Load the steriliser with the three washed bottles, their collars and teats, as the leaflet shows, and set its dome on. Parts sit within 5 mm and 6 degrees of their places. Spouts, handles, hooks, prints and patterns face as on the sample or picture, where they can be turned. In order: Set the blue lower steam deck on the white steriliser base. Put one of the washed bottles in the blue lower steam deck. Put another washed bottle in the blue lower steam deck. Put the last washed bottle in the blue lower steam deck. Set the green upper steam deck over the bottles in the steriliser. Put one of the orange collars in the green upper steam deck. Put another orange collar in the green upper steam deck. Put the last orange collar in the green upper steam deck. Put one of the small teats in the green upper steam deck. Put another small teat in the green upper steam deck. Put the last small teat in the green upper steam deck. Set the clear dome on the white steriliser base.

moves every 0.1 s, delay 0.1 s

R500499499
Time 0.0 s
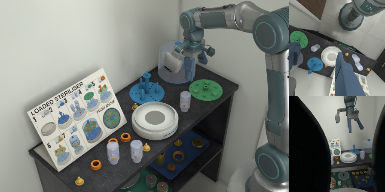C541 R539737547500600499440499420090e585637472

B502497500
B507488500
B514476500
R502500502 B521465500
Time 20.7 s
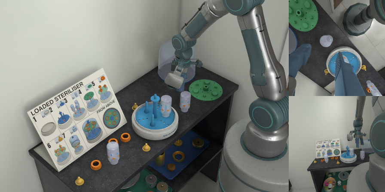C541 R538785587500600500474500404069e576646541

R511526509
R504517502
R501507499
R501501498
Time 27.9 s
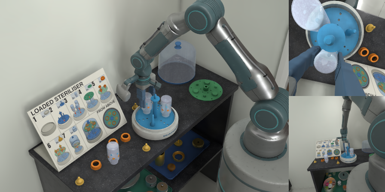C541 R494798576501600499431500428047e547663541

hold
R500495499
R499487498
R498475496
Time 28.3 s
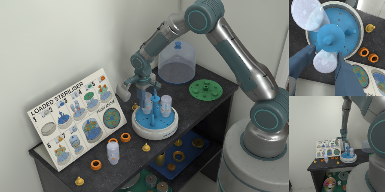C541 R494797576501600499431500428059e548662540

R497463493
R494457487
R490457479
R485466469500500500505
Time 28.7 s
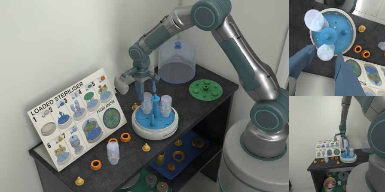C541 R491782572500600499431500428059e554654533

R480477461500499500500
R477489457500499500509
R477498456
R477505455
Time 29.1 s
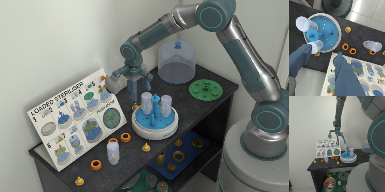C541 R482774555501600500431500428068e552652524

R477509455
R477511456500499501500
R477511457
R479513456499499500500
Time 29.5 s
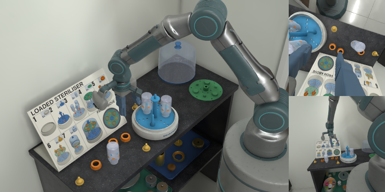C541 R472778536501600501432501427068e544656516

R479514457
R479517460499499501500
R481520464
R486521472
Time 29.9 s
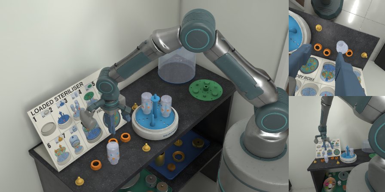C541 R462786518501600500433501426068e535663508

R492518483
R498512493
R501506498
hold
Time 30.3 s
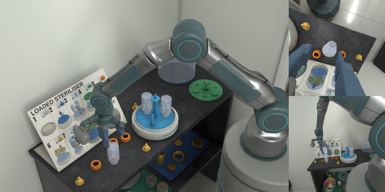C541 R459793512501600500433500426068e532666506

hold
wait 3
R501498501
hold
hold
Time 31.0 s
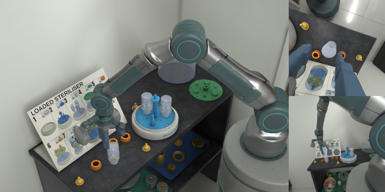C541 R459793512500600500433500426068e532666507

hold
R502507500
R503517500
R502528500500499499500
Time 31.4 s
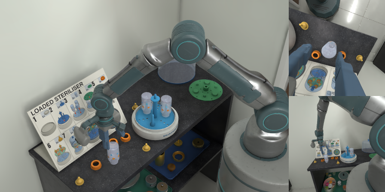C541 R459797512500600500433500426068e530668507

R501532500
R501527500
R502518500500500501476
R503508501
